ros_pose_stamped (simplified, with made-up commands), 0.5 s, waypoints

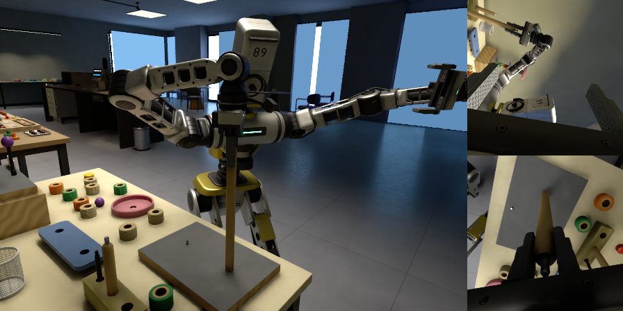R 414 -217 335, 0 0 -100, 85 -53 0, 22. L 479 343 499, -1 -100 2, 14 2 99, 110. Base. Camera 997 -486 533, -87 41 -28, 42 91 2
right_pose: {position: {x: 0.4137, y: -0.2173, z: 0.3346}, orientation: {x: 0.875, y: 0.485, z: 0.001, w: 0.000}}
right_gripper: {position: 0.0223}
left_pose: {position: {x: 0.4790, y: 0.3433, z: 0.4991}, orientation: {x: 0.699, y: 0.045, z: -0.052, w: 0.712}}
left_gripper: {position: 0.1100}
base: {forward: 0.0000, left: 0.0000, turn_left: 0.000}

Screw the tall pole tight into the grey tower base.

right_pose: {position: {x: 0.4138, y: -0.2173, z: 0.3336}, orientation: {x: 0.999, y: -0.049, z: 0.001, w: 0.001}}
right_gripper: {position: 0.0163}
left_pose: {position: {x: 0.4792, y: 0.3430, z: 0.4993}, orientation: {x: 0.699, y: 0.045, z: -0.052, w: 0.712}}
